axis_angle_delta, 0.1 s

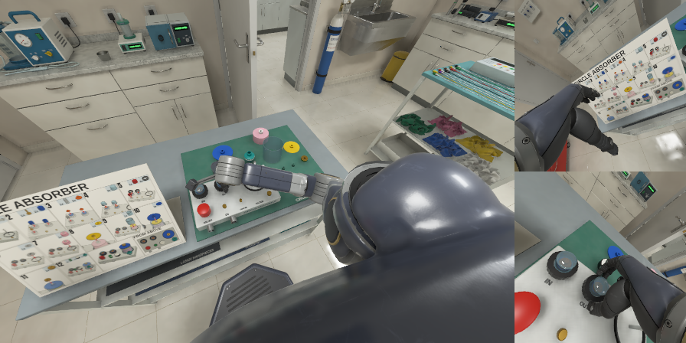R 467 -98 73, 0 1 -100, 100 -7 0, 57, tips 15 11 124, 24 82 125, 6 83 125, -10 40 66, -21 39 59. L 319 371 309, 0 0 -100, -100 0 0, 96, tips 15 12 123, 21 -106 124, 4 -106 125, -13 -107 122, -28 -104 102. Base. Head -30 54. Camera 96 -36 629, 51 -30 -81, -50 -86 0

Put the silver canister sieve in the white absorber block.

right position: 0.0 0.5 0.4; gripper: 6.6; thumb: 0.0 -0.5 0.0; index: 0.0 0.5 0.0; middle: 0.0 0.5 0.0; ring: 0.0 0.0 0.0; little: 0.0 0.0 0.0
left rotation: 0.99 -0.10 0.00 0.1
base: 0.0 0.0 0.0
